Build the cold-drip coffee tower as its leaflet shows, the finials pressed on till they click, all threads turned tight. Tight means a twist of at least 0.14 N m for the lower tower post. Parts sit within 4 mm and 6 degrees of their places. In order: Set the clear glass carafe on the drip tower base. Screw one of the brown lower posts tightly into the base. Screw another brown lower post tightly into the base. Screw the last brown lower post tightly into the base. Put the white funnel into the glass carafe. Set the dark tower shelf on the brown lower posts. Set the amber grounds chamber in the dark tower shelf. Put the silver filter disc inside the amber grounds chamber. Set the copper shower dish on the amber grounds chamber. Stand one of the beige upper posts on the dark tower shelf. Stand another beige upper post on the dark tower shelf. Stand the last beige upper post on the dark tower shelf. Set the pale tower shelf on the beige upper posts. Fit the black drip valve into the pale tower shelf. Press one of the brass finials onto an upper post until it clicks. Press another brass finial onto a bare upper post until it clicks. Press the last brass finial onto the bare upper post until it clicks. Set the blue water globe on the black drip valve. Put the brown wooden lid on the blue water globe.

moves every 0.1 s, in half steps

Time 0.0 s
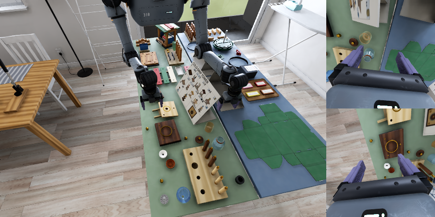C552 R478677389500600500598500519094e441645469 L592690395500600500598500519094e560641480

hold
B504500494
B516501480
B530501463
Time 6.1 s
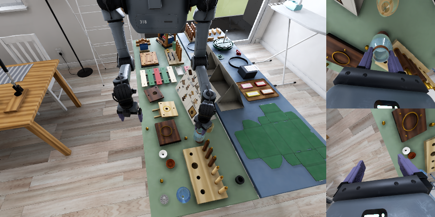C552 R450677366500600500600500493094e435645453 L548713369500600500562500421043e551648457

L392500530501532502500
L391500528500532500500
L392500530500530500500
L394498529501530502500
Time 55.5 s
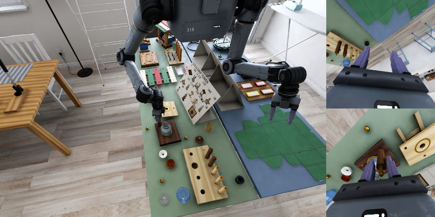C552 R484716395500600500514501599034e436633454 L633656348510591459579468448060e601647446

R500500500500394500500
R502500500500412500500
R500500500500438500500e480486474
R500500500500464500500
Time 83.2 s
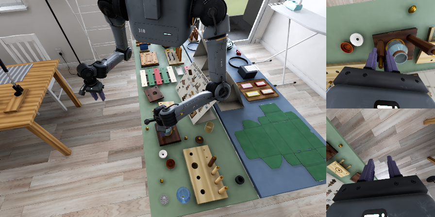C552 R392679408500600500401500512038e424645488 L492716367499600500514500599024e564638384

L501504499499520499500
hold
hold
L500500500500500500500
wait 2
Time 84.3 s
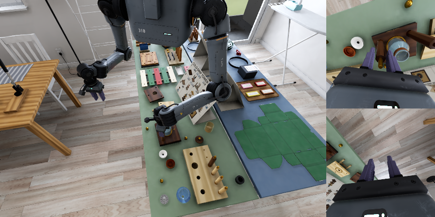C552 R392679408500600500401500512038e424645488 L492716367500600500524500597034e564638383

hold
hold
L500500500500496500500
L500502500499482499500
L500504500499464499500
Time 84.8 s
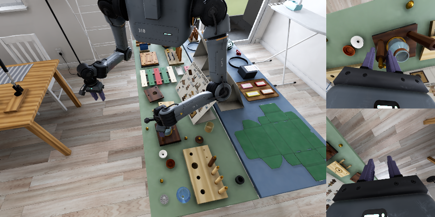C552 R392679408500600500401500512038e424645488 L492716366500600500518500598034e563638383

L501502501500436500500
L501500499499414501500e498520540
L500500500499404501500
L500502503501400501500
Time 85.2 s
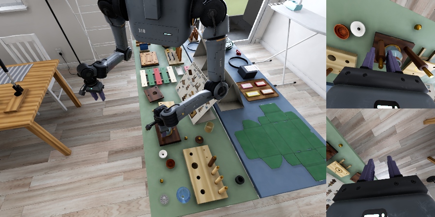C552 R392679408500600500401500512038e424645488 L492716367500600499458500591034e562642390

L500500500500400500500e483520550
L500500500500400500500
L497500500500400500500e475522571
L497500497500400500500e468526602
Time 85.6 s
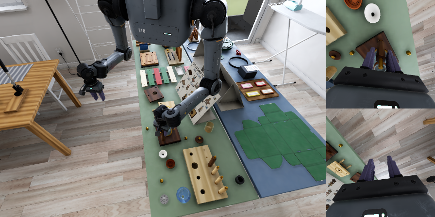C552 R392679408500600500401500512038e424645488 L492716366499600500406500535034e558646403

L500500503500400500500e476518602
L504500504500400500500
L501498499497400500500
L499498496499400499500
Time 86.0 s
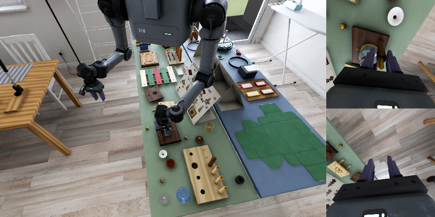C552 R392679408500600500401500512038e424645488 L492716367500600500409500459034e555649420

L499500499500400500500
L500500500499402501500
L500500500499402501500
L500498500500400500500
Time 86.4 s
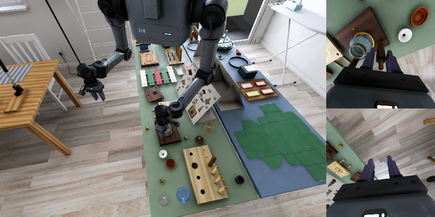C552 R392679408500600500401500512038e424645488 L492716366500600500464499407034e556649425

L499500501500400500500
L500500500500402500500
L500500497500402500500
L499500499499400501500
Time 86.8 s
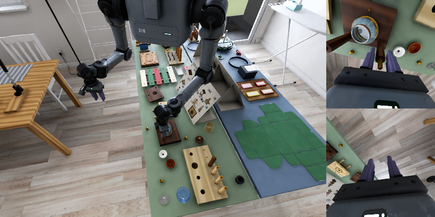C552 R392679408500600500401500512038e424645488 L492716366500600500539500408034e556648428

L500500500500402500500
L501500501500408500500
L499500501500428500500
L500500500500452500500
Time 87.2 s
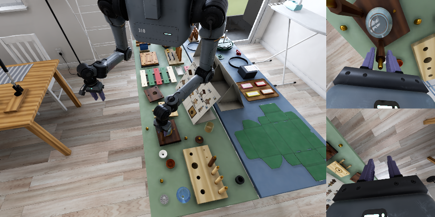C552 R392679408500600500401500512038e424645488 L492716367500600500588500453034e556648430

L500500500500476500500
L500500500
hold
hold
L500500500500502500466
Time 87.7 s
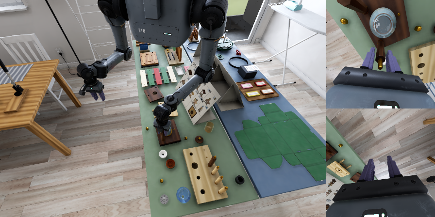C552 R392679408500600500401500512038e424645488 L492716367500600500593500463034e556648430

hold
hold
hold
hold
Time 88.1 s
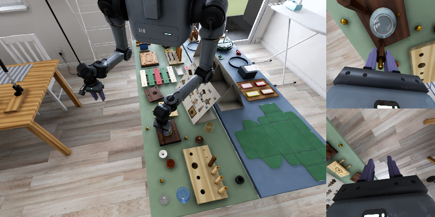C552 R392679408500600500401500512038e424645488 L492716367500600500593500462024e556648430

hold
hold
hold
L501500499500508500500
L501500499499526499500
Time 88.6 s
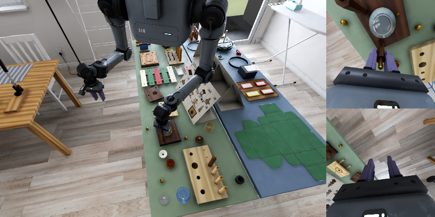C552 R392679408500600500401500512038e424645488 L492716367500600500590500457024e556648430

L501500499499552499500
L501500499500580500500
L500500500499596499500
L500500500499602499500
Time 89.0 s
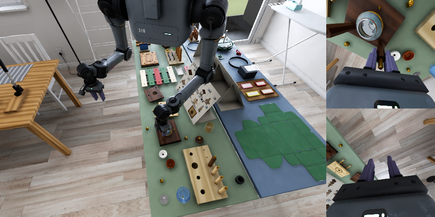C552 R392679408500600500401500512038e424645488 L492716367500600500548500412024e556648429

L500500500500602500500
L500500500499604499500
L500500500499602499500
L500500500499602499500
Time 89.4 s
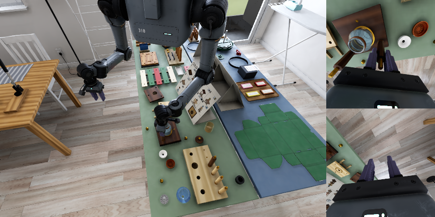C552 R392679408500600500401500512038e424645488 L492716366500600500471500404024e556648426

L500500500497602500500
L500500500499602501500
L500500500497602500500
L500500500497604500500
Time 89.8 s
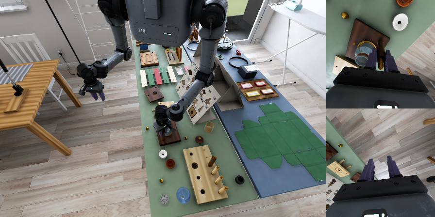C552 R392679408500600500401500512038e424645488 L492716366500600500416500445024e555649421

L500500500499602501500
L500500500500602500500e505498463
L501500501497602500500e509498474
L501500501497602500500e511500488
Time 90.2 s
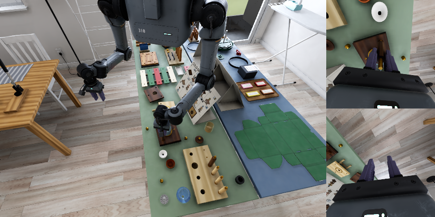C552 R392679408500600500401500512038e424645488 L492716366500600500405500532024e555648414

L501500501499602501500e507500496
L501500501500602500500e510496481
L501500501500602500500
L501500501500602500500e523488439
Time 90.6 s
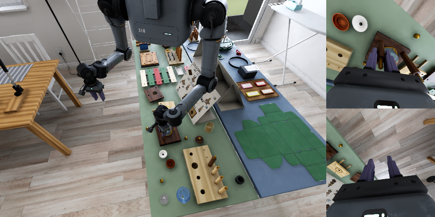C552 R392679408500600500401500512038e424645488 L492716366500600500447500585024e556647409

L501500501497602500500
L500500500497602500500e527482438
L500500500500602500500
L500500500497602500500e528462411
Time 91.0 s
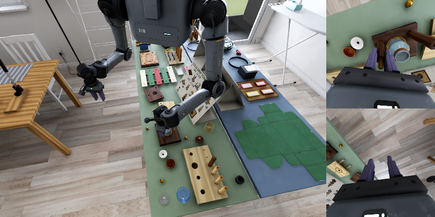C552 R392679408500600500401500512038e424645488 L491716367500600500533500594024e561643394

L500500500497588500500e527450401
L501500499499562499500e514456423
L501500499499536499500e505472455
hold
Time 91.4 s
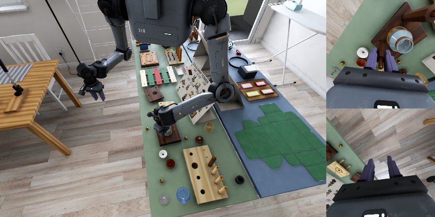C552 R392679408500600500401500512038e424645488 L492716367500600500569500572024e564634378

hold
L501500499499498499510
hold
hold
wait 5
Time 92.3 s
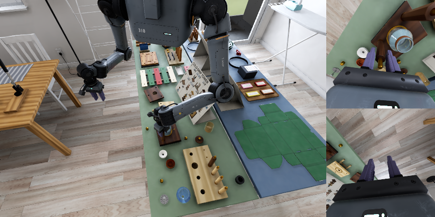C552 R392679408500600500401500512038e424645488 L492716366500600500569500572034e565634377

hold
hold
L500500500500496500500
L500500500500482500500e503498495
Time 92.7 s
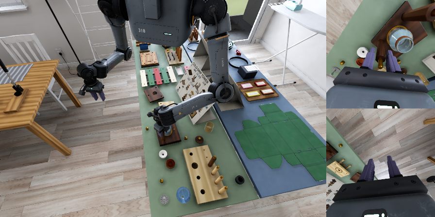C552 R392679408500600500401500512038e424645488 L492716366500600500568500573034e564634377

L500500500500462500500
L499500499499434501500
L499500501500412503500
L499500501501402501500
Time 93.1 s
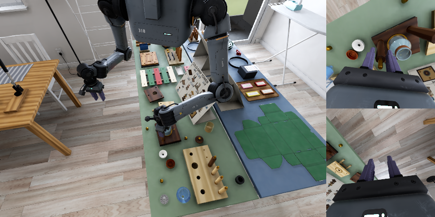C552 R392679408500600500401500512038e424645488 L492716367499600499527501596034e565636380

L500500500500398500500e492524542
L500500500500398500500
L501502501500398500500
L499500499500396500500e487522549
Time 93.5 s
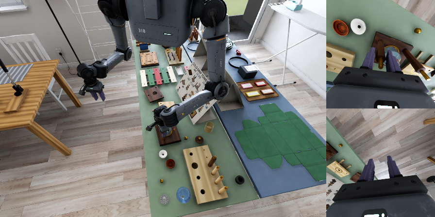C552 R392679408500600500401500512038e424645488 L492716366500600500450500587034e563641389

L500500500500398500500
L501500501500398500500e483522556
L499498499500398500500e475524574
L496500501499398501500e468526602
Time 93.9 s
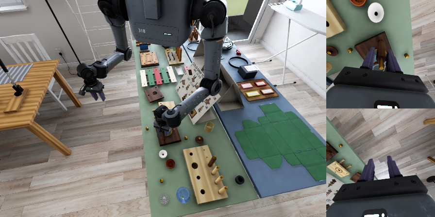C552 R392679408500600500401500512038e424645488 L492716366499600500403499525034e558646403

L499502501500398500500
L504500502500398500500
L502496496499398499500
L500500500500398500500
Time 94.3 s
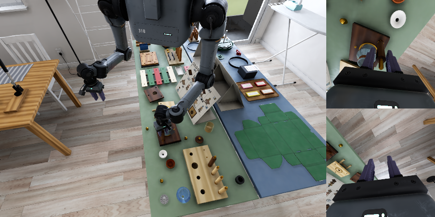C552 R392679408500600500401500512038e424645488 L492716366500600500414500448034e554649419

L499500501499398501500
L500500500499400499500
L500500500500400500500
L497498500499398501500
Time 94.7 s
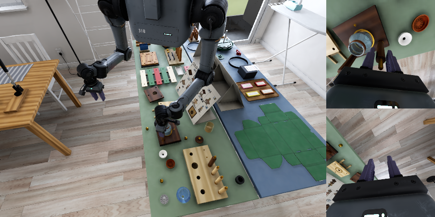C552 R392679408500600500401500512038e424645488 L492716367500600500477500403034e556649425

L500500500499398501500
L501500499500398500500
L500500500500398500500
L497500500500400500500
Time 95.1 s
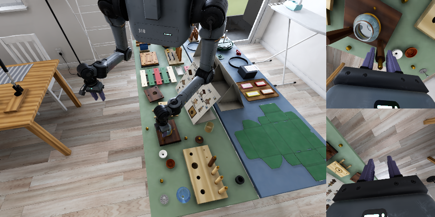C552 R392679408500600500401500512038e424645488 L492716366500600500554500416034e556649428

L500500500500406500500
L500500500499426501500
L500500500500450500500
L500500500500476500500
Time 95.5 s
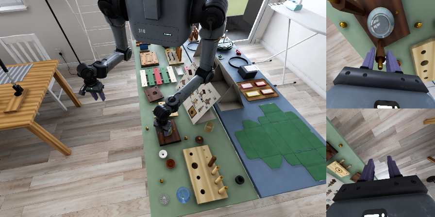C552 R392679408500600500401500512038e424645488 L492716367500600500591500459034e556649429

hold
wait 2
L500500500500500500466
hold
hold
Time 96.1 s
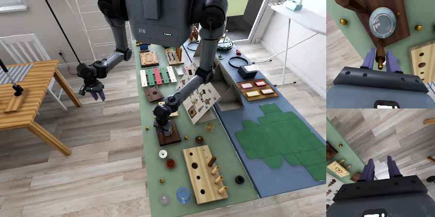C552 R392679408500600500401500512038e424645488 L492716367500600499592500461034e556649429

hold
hold
hold
hold
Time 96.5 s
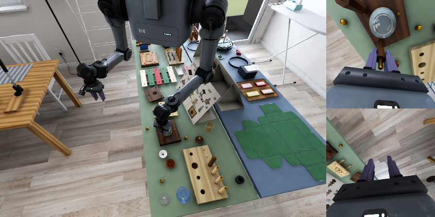C552 R392679408500600500401500512038e424645488 L492716367500600499592500461024e556649429

hold
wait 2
L501500499500504500500
L501500499500518500500
L500500500500538500500
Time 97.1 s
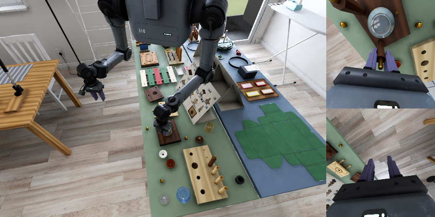C552 R392679408500600500401500512038e424645488 L492716367500600500588500452024e556649430

L500500500499566499500
L500500500499588499500
L500500500500598500500
L501500499499602499500
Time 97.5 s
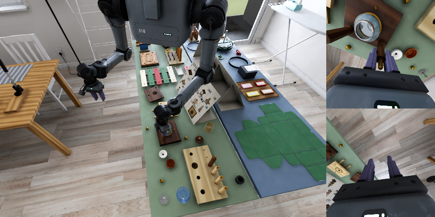C552 R392679408500600500401500512038e424645488 L492716367499600500538500407024e556649428

L500500500499604499500
L500500500499602499500
L500500500499602499500
L500500500497602500500
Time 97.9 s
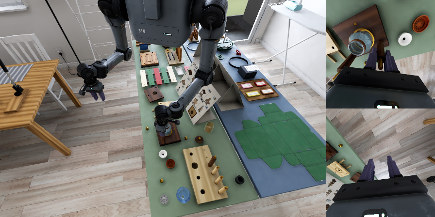C552 R392679408500600500401500512038e424645488 L492716366500600500460500408024e555649425

L500500500497602500500
L500500500497602500500
L500500500497602500500
L500500500497602500500
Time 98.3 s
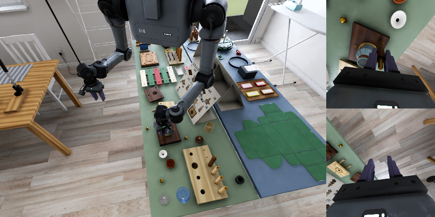C552 R392679408500600500401500512038e424645488 L492716366500600500407500464024e554649418

L500500500499602501500e511494461
L501500501500602500500e510496478
L501500501499602499500e507498493
L501500501500602500500e506500497
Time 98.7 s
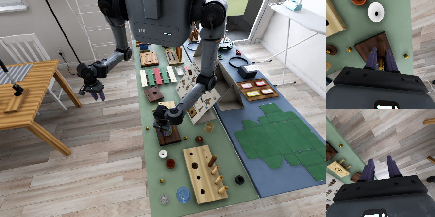C552 R392679408500600500401500512038e424645488 L492716366500600500409500542024e555648413

L501500501500602500500e509498474
L501500501499602501500e517492450
L501500501497602500500
L501500501497602500500e528480435
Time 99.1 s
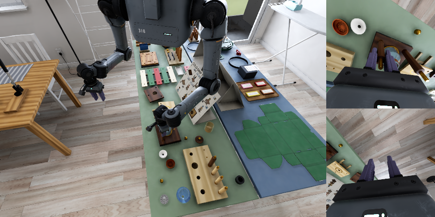C552 R392679408500600500401500512038e424645488 L491717366500600500466500594024e558646403

L503500500499602499500
L501500499499600499500e520478444
L500500500497600500500e521468430
L500500500497596500500e521452406
